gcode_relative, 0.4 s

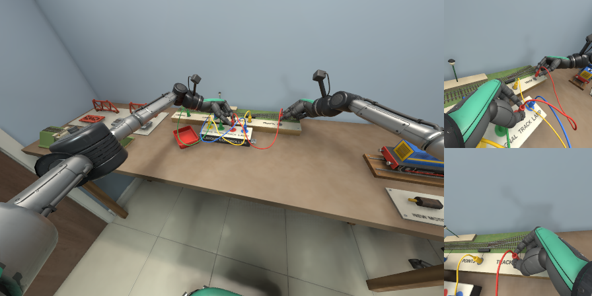R 771 -67 73, 6 76 -65, 98 -17 -11, 2, tips 11 35 124, 16 58 126, 7 44 65, -10 42 58, -21 41 52. L 689 133 79, -32 -72 -62, -92 39 3, 3, tips 14 -33 125, 16 -56 126, 7 -44 64, -10 -43 57, -22 -41 52. Base. Head 15 31. Camera 184 23 416, 70 22 -68, 25 -97 -6

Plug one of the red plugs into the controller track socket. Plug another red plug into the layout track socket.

T1 G91 G1 X0.0 Y0.0 Z0.0 A0.0 B0.0 C0.0 S0.0
T2 G91 G1 X0.0 Y0.4 Z-8.8 A0.0 B0.0 C0.0 S0.0
